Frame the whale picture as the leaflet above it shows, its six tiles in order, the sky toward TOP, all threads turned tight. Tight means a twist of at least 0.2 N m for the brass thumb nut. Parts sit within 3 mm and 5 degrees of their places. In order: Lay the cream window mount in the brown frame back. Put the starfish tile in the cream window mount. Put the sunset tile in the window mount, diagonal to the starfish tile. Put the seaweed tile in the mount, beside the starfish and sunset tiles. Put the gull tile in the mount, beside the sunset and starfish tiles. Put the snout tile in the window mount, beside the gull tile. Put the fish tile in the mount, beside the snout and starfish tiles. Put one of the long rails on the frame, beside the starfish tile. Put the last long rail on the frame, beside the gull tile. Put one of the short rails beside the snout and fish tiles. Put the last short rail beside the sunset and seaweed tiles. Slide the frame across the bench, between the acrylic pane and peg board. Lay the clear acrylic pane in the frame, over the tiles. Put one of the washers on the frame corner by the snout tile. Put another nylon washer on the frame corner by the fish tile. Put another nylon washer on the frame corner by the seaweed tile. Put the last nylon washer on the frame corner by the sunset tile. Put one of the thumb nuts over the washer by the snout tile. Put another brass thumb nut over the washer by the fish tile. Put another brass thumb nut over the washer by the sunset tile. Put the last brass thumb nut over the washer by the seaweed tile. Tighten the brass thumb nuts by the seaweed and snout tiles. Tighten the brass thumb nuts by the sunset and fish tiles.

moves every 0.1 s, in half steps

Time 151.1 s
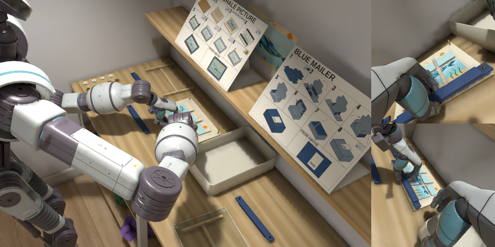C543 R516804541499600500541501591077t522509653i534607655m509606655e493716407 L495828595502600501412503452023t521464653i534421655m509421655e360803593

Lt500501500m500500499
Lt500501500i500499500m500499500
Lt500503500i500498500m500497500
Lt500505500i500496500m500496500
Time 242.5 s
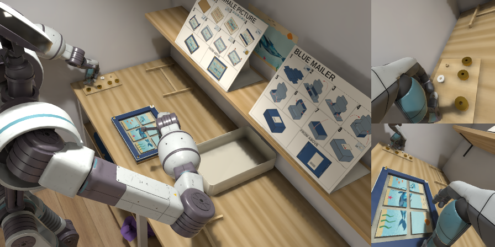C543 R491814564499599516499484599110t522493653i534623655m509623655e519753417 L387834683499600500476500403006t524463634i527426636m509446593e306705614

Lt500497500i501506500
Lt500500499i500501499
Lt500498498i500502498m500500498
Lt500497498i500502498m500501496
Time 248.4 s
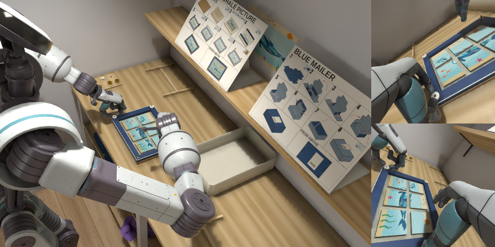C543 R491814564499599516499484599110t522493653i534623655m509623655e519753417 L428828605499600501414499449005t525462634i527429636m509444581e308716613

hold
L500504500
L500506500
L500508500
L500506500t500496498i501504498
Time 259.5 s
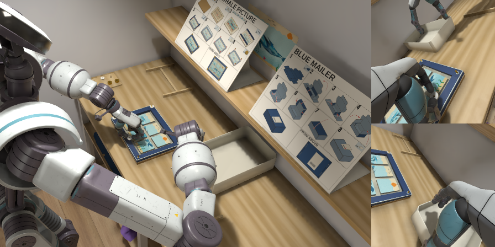C543 R522804528500600500540500592110t522493653i534623655m509623655e521740388 L455823559499600501400499506005t524461633i527427635m509445581e327748608

R500500500 L557512419498528500500
L542510436500522500500
L530508456500514500500
L516506476498508500500
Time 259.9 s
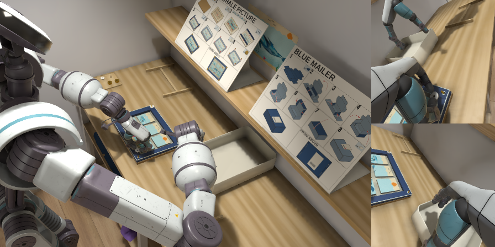C543 R522804528500600500540500591110t522493653i534623655m509623655e521740388 L465825545499600502403499523005t524461633i527427635m509445581e340759605

L506502489
hold
hold
hold
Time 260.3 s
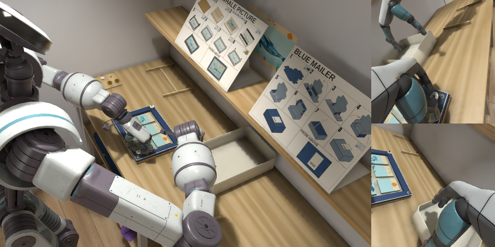C543 R522804528500600500540500592110t522493653i534623655m509623655e521740388 L466825544499600501403499525005t524461633i527427635m509445581e341760605

L499500496
L498502489
L496504485
L496506485
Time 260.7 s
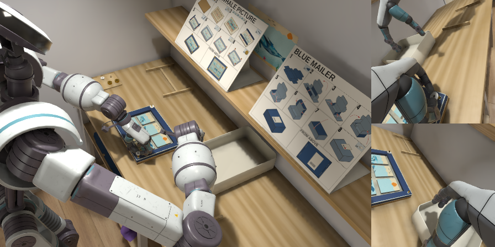C543 R522804528500600500540500591110t522493653i534623655m509623655e521740388 L465826542499600501403499525005t524461633i527427635m509445581e341761604

L497506491
L500506498
L502504500
hold
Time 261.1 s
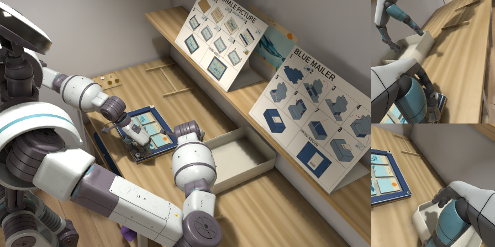C543 R522804528500600500540500591110t522493653i534623655m509623655e521740388 L465827541499600501403499525005t524461633i527427635m509445581e341762603

L500500500
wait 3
L500502500
L500506500
L500508498
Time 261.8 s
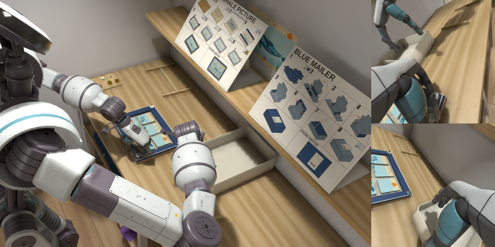C543 R522804528500600500540500591110t522493653i534623655m509623655e521740388 L465828541499600501403499525005t524461633i527427635m509445581e341762603

L500506498502500500500
Lt502496499
hold
hold
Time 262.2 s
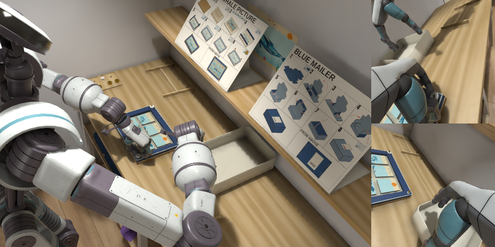C543 R522804528500600500540500591110t522493653i534623655m509623655e521740388 L465828541499600501403499525005t525461634i527427635m509445581e341763603

L500504500
L500506500
L500508500
L500508500t500497499i500503499
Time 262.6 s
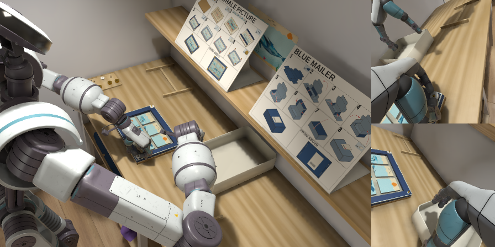C543 R522804528500600500540500591110t522493653i534623655m509623655e521740388 L465829541499600501403499525005t525461634i527427635m509445581e341763603

Lt500499500i500501500
Lt500501500i500499500
hold
Lt500502500i500498500
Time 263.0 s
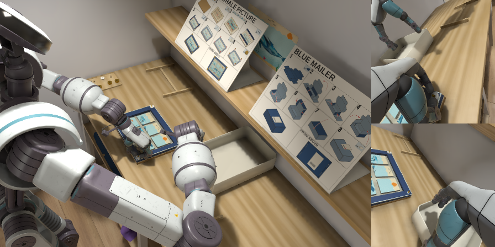C543 R522804528500600500540500591110t522493653i534623655m509623655e521740388 L465830541499600501403499525006t525462634i527427635m509445581e341763602

Lt500503500i499494500m500501504
Lt500504500i499493500m500500507
Lt499502500m500500508
Lt499500499m500500507
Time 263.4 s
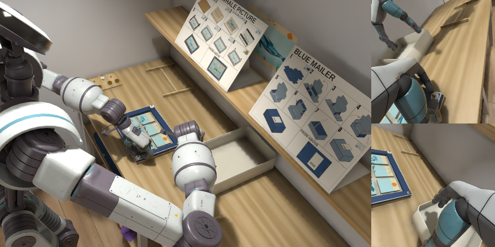C543 R522804528500600500540500591110t522493653i534623655m509623655e521740388 L465830541499600501403499525012t525465634i526420635m509446587e341763602

Lm500500505
L500498500
L500492500m500500502
L500484500
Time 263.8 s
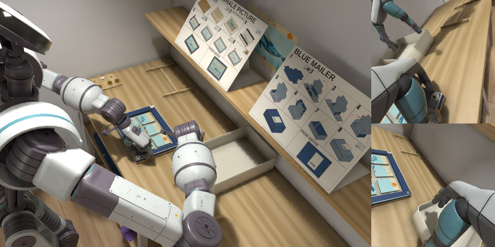C543 R522804528500600500540500591110t522493653i534623655m509623655e521740388 L465829541499600502403499525012t524465633i526420635m509446592e341763603

L500470500
L498456500
L498454498
L500464498
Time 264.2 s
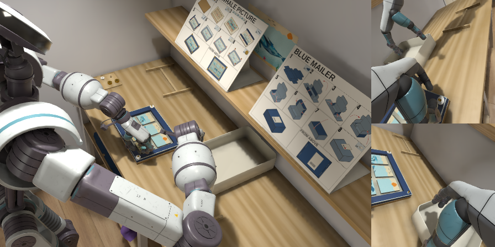C543 R522804528500600500540500591110t522493653i534623655m509623655e521740388 L465821541499600502403499525012t524465633i526420635m509446593e341761605

L500480498
L500492500
hold
hold
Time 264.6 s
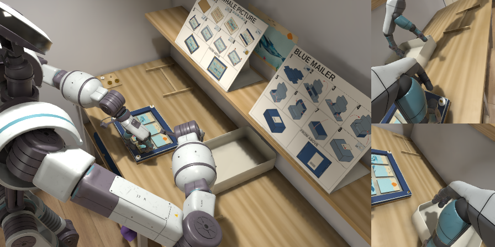C543 R522804528500600500540500591110t522493653i534623655m509623655e521740388 L465819541499600501403499525012t524465633i526420635m509446593e342760605

L493500519500496500500t500501500i499498500e488484510
L483502540500490500500t500504500i499496500e471472515
L467504571500478500500e444456517
L453506593498470500500
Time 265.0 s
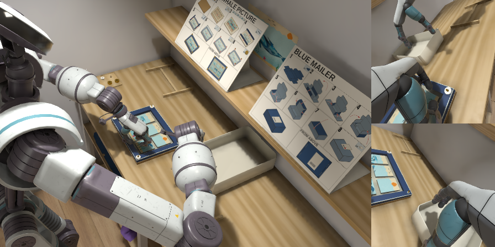C543 R522804528500600500540500591110t522493653i534623655m509623655e521740388 L461819552499600501401499513017t524468633i525416636m509446593e336755608

L444506612498466500500
L443508618500464500500
L445508620502464500500
L445508620502464500500
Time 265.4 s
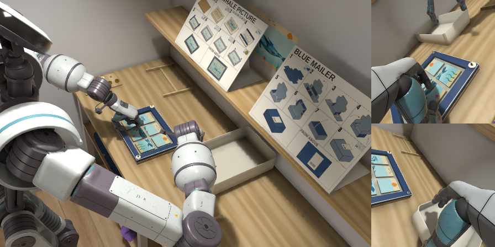C543 R522804528500600500540500592110t522493653i534623655m509623655e521740388 L448820577499600501401499487017t524468633i525416636m509446593e320739611

L442508622500462500500
L442508622500462500500
L442508622502462500500
L445506620502464500500
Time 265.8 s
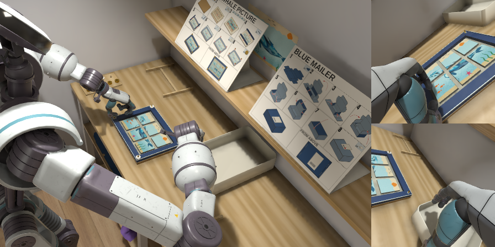C543 R522804528500600500540500592110t522493653i534623655m509623655e521740388 L436822603499600500408499460017t524468633i525416636m509446593e310722612

L445506620500464500500
L445506620502462500500
L443508620502462500500
L443510620502462500500
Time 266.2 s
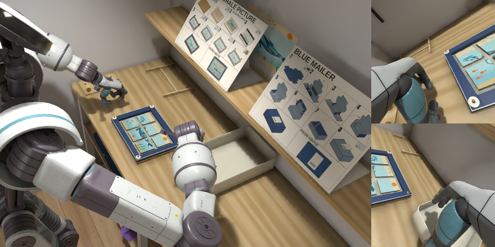C543 R522804528500600500540500591110t522493653i534623655m509623655e521740388 L424823629499600500422499437017t524468633i525416636m509446593e306709614

L442510622502462500500
L444508622502464500500
L445508620502464500500
L443508620502462500500
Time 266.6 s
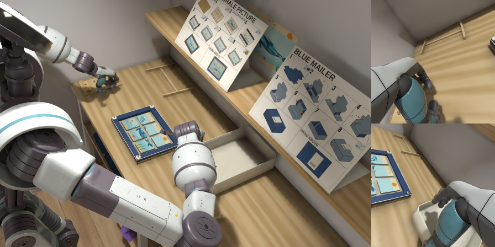C543 R522804528500600500540500591110t522493653i534623655m509623655e521740388 L412825655499600500442500418017t524468633i525416636m509446593e306703614

L443508620502462500500
L443506620502464500500
L446506614502464500500
L451508605502468500500
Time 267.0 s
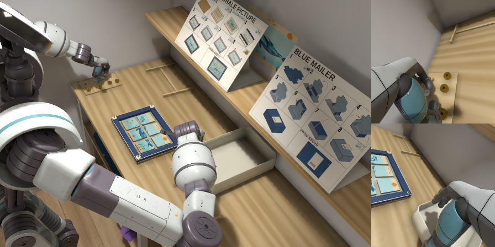C543 R522804528500600500540500591110t522493653i534623655m509623655e521740388 L402826677500600500463500407017t524468633i525416636m509446593e306704614

L464508579502476502500e510528502
L477506551502484502500
L490500525502492500500
hold
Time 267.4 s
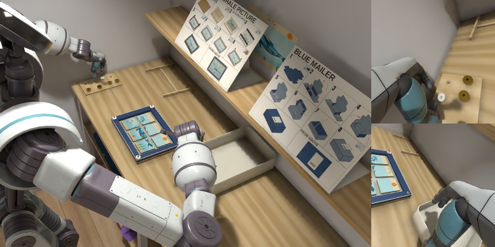C543 R522804528500600500540500591110t522493653i534623655m509623655e521740388 L396827689500600500476500403017t524468633i525416636m509446593e307708614

hold
hold
L500502500
hold
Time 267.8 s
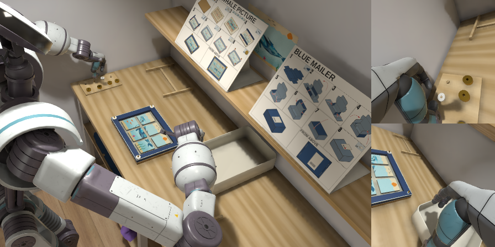C543 R522804528500600500540500591110t522493653i534623655m509623655e521740388 L396827689499600501475500403017t524468633i525416636m509446593e307708614

L502502500
L502502500
hold
hold
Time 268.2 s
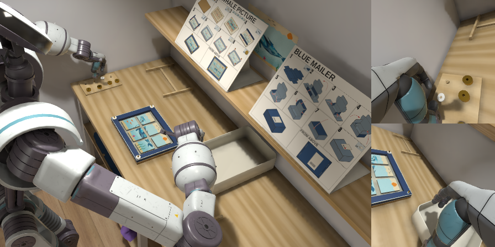C543 R522804528500600500540500591110t522493653i534623655m509623655e521740388 L396827689499600501475500403017t524468633i525416636m509446593e307709614

L506508501
L511518504498498500500
L511526504
L510528504
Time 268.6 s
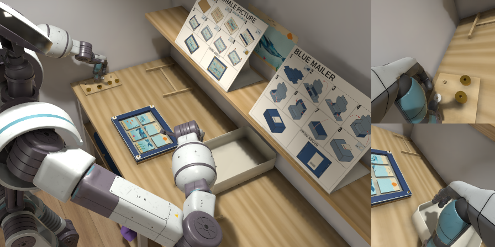C543 R522804528500600500540500591110t522493653i534623655m509623655e521740388 L398830690499600499476499403017t524468633i525416636m509446593e308713614

L504526501
L500518500
L500508500
L500502500
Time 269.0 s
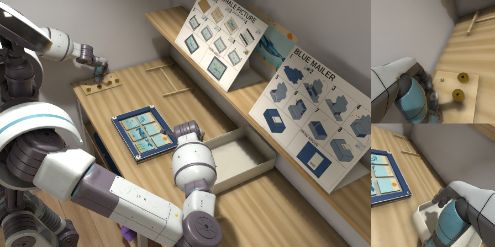C543 R522804528500600500540500592110t522493653i534623655m509623655e521740388 L398835690499600500476500403017t524468633i525416636m509446593e309718613

hold
Lt500499500i500502499
Lt500495501i501505500
Lt500495500
Li500505500
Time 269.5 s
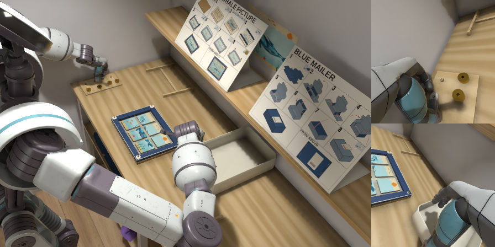C543 R522804528500600500540500591110t522493653i534623655m509623655e521740388 L398835690499600500476500403011t524464633i526420635m509446593e309718613

Li500505500
Lt500499500i500505500
Lt500498500i501505500
Lt500497500i501505500
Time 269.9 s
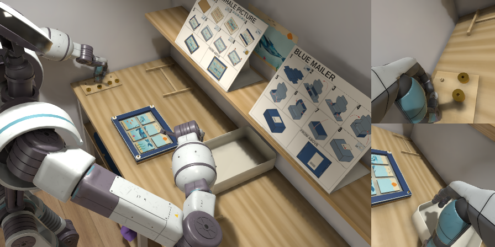C543 R522804528500600500540500591110t522493653i534623655m509623655e521740388 L398835690499600500476500403006t524462633i527426635m509446593e309718613

Lt500497500i501505500
Lt500501500i500501500
Lt500498499i500502499m500500499
Lt500497498i500502498m500501496
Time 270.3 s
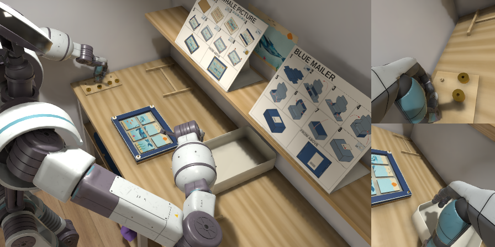C543 R522804528500600500540500591110t522493653i534623655m509623655e521740388 L398834690499600500476500403005t524462633i527428636m509446592e309718613

hold
Lt501495498i501504498m500500496
Lm500500496
Lm500500496
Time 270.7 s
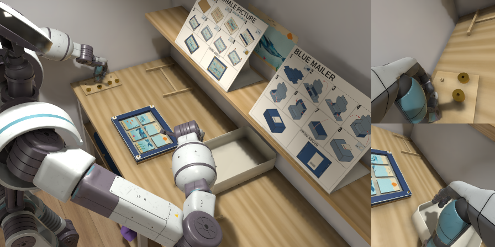C543 R522804528500600500540500591110t522493653i534623655m509623655e521740388 L398834690499600500476500403005t524462633i527427635m509446588e309718613

Lt500496499m500500496
hold
Lm500500497
hold
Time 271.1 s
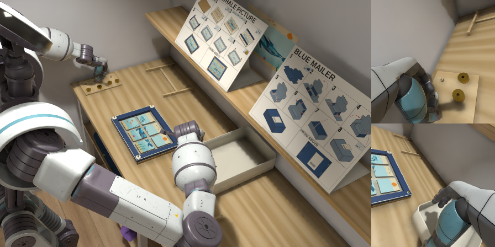C543 R522804528500600500540500591110t522493653i534623655m509623655e521740388 L398834690499600500476500403005t524462633i527427635m509446584e309718613

L500500500m500499498
hold
hold
L500496500
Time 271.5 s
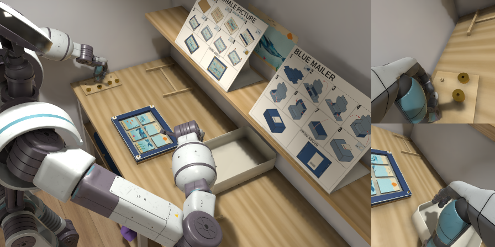C543 R522804528500600500540500591110t522493653i534623655m509623655e521740388 L398834690499600500476500403005t524462633i527428635m509445582e309718613

L500492500
L500486500
L500482500
L500480500
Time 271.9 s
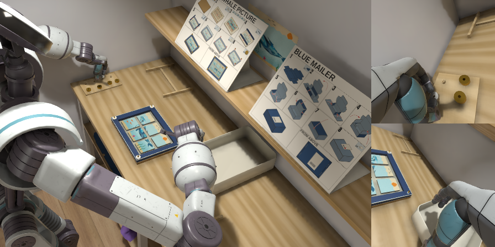C543 R522804528500600500540500591110t522493653i534623655m509623655e521740388 L398831690499600500476500403005t524462634i527428635m509445582e309715614

L500482500
hold
L500496500
hold
hold
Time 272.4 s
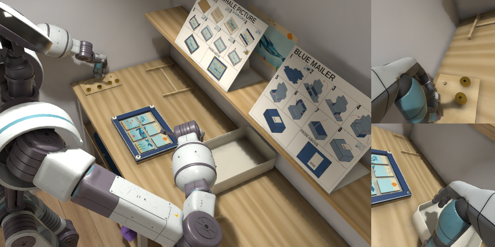C543 R522804528500600500540500591110t522493653i534623655m509623655e521740388 L398829690499600500476500403005t524462634i527428635m509445582e308713614

L510498490500502500500
L522496477500504500500
L540494458500508500500
L553492440500512500500
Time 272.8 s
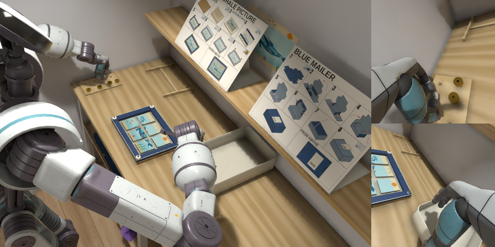C543 R522804528500600500540500592110t522493653i534623655m509623655e521740388 L403829685500600500473500404005t524462634i527428635m509445582e308714614

L568492425500514502500
L580492414500516500500
L585496407500518500500
L585498405498518500500
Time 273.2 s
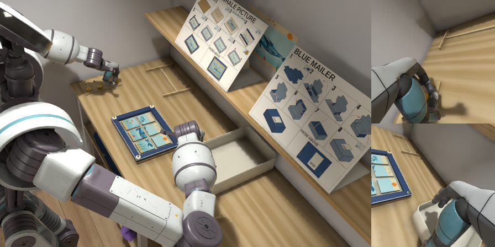C543 R522804528500600500540500591110t522493653i534623655m509623655e521740388 L419827668499600500462500407005t524462634i527428635m509445582e310719613

L588498404498518500500
L587500406500518500500e529554497
L587498406500518500500
L587494406498518500500
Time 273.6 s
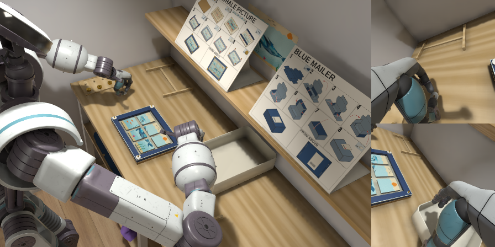C543 R522804528500600500540500591110t522493653i534623655m509623655e521740388 L435827650499600500452500412005t524462634i527428635m509445582e316731612

L585488405498518500500
L585486407500518500500
L585484407500518498500
L585488407498518500500e558554492
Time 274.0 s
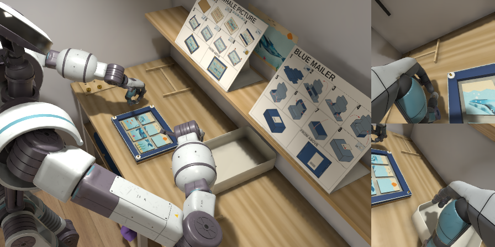C543 R522804528500600500540500591110t522493653i534623655m509623655e521740388 L455824627499600500439500420005t524462634i527428635m509445582e326745610

L585494407498518500500e565554489
L587498406498518500500e570558484
L585504405500518500500e574562480
L585504407500518498500e579558477
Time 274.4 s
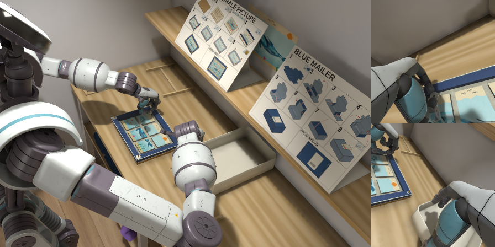C543 R522804528500600500540500591110t522493653i534623655m509623655e521740388 L474823607499600500429499429005t524462634i527428635m509445582e341757607

L585504405500518500500e581554476
L587500406500518500500e586548472
L585502405500518500500e586544470
L585500409500518498500e584540470
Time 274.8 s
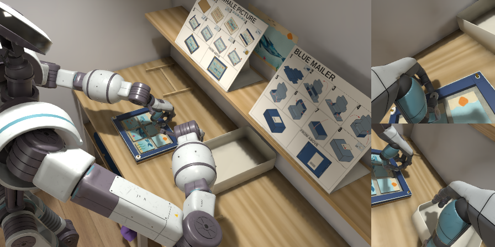C543 R522804528500600500540500591110t522493653i534623655m509623655e521740388 L492824587499600500421499439005t524462634i527428635m509445582e360768601

L575500420500516498500e576532473
L561500431498514500500
L545498451498510500500
L528500468
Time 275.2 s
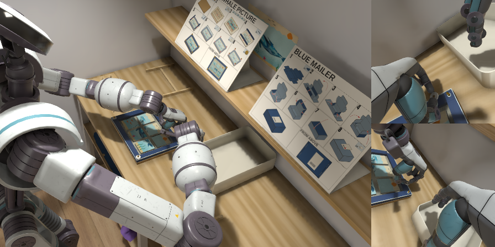C543 R522804528500600500540500591110t522493653i534623655m509623655e521740388 L506824572499600500415499448005t524462634i527428635m509445582e374773596

L513502486500502498500
hold
hold
hold
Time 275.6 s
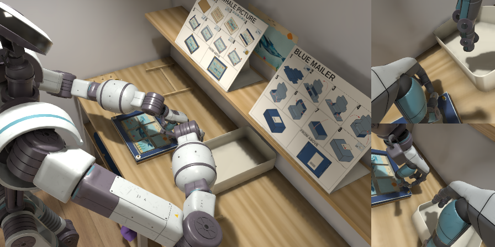C543 R522804528500600500540500592110t522493653i534623655m509623655e521740388 L507824570499600500414499448005t524462634i527428635m509445582e375774595

L501502492
L505504485
L505508481
L507510485
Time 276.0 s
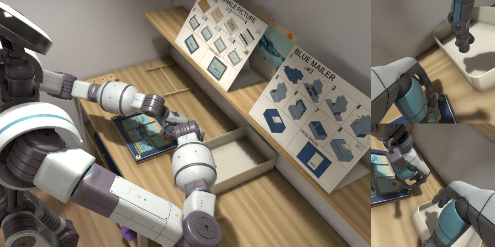C543 R522804528500600500540500591110t522493653i534623655m509623655e521740388 L508825567500600500414500448005t524462634i527428635m509445582e376775593

L504510490t500495498i500503499m500499499
L501508496
hold
L500502500
